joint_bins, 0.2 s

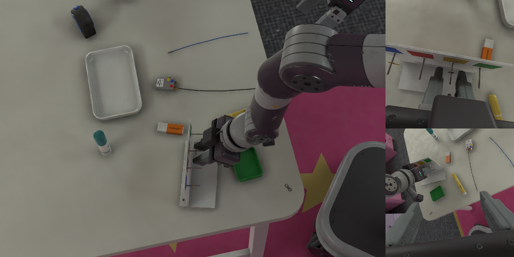R joints -25 7 39 118 -37 -29 -135, 397 44 289, 43 53 -73, 42 -84 -35, 94. L joints 15 47 45 82 9 -28 -2, 507 324 82, 52 21 -82, 38 -93 0, 24. Torso joints 858. Camera 218 765 1400, 23 -34 -91, -89 -46 -6

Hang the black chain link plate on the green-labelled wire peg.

128 128 128 128 128 128 128 255 127 126 129 130 129 127 128 64 128
